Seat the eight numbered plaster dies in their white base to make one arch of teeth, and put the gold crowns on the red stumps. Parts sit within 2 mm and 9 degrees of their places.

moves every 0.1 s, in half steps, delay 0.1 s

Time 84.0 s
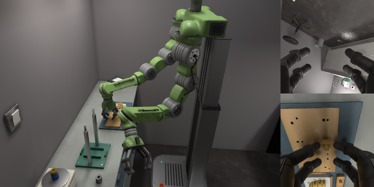C529 R450722566502598521400500508023t518480647i518520647m482520646r482480646e516645588 L501691419523564427583526550066t518541647i518459647m482459647r482541647e548666509

R503500503t500506500i500495500m500496500r500504500
Rt500500499i500499499m500496500r500504500
Rt500500499i500500499m500496500r500504500
Rm500496500r500504500
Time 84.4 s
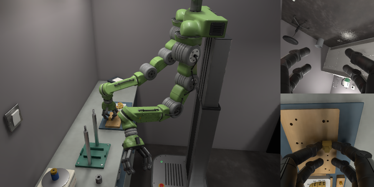C529 R450723565502598520400500508015t518485647i518516647m482515646r482485646e516645588 L501691419523564427583526550066t518541647i518459647m482459647r482541647e548666509

Rm500495500r500504500
Rr500504500
Rm500495500r500504500
Rm500495500r500504500
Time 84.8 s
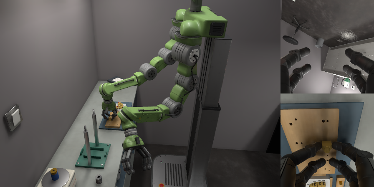C529 R450723565502598520400500508016t518484647i518516646m482510646r482490646e516645588 L501691419523564427583526550066t518541647i518459647m482459647r482541647e548666509

Rm500495500r500504500
Ri500499500m500499500r500501500
Rt500504499i500495499m500496498r500504498
hold
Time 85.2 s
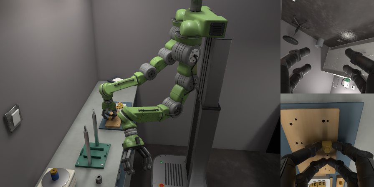C529 R450723565502598521400500508016t518484647i518516646m482506647r482492647e516645588 L501691419523564427583526550066t518541647i518459647m482459647r482541647e548666509

Rt500504499m500495498r500505498
Rt500504499
Ri500495498
hold
hold
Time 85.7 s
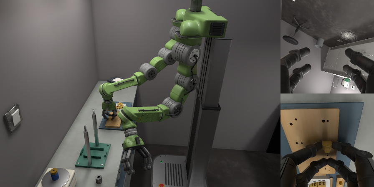C529 R450723565502598521400500508014t518485647i518516646m482506646r482493646e516645588 L501691419523564427583526550066t518541647i518459647m482459647r482541647e548666509

R503498503
hold
hold
hold
